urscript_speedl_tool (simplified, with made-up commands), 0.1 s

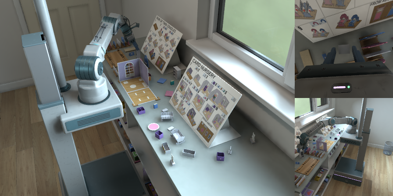R -122 881 1922, 42 91 6, 17 -1 -99, 49. Base. Camera 1710, -3 57 82, 100 5 0

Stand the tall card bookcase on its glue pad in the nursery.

speedl(in_tool([-0.019, 0.003, 0.056, 0.00, 0.00, 0.00]), a=5)
rq_move(141)
set_base([0.000, 0.000, 0.00])
